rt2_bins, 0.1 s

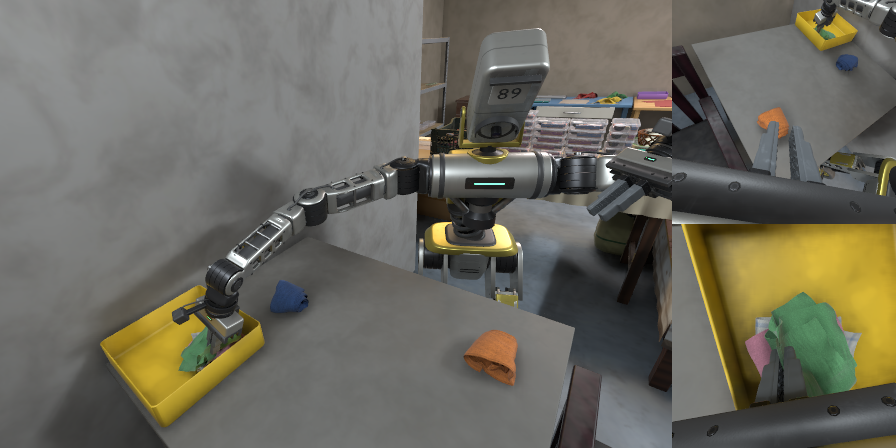R 517 -640 55, 8 -35 -93, -41 -86 29, 3. L 354 142 348, 29 -71 -64, -92 -38 0, 14. Base. Camera 982 -187 637, -86 -23 -45, -22 97 -8

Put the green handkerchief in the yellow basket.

0 129 128 128 128 128 128 209 128 128 128 128 128 128 223 128 128 128
